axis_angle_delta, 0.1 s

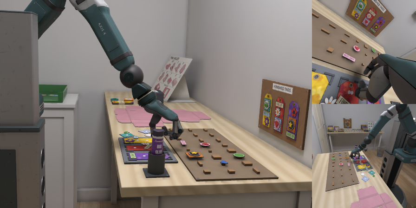R -108 -521 30, 3 -2 -100, -38 -93 1, 12, tips 17 28 106, 18 66 108, 6 44 74. Base. Camera -1195 -300 343, 97 -17 -17, -16 -99 4

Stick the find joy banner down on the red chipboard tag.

position: 1.5 3.8 0.0; rotation: 0.46 -0.64 -0.61 0.4; gripper: 1.2; thumb: 0.0 0.0 0.0; index: 0.0 -0.1 0.0; middle: 0.0 0.0 0.0
base: 0.0 0.0 0.0
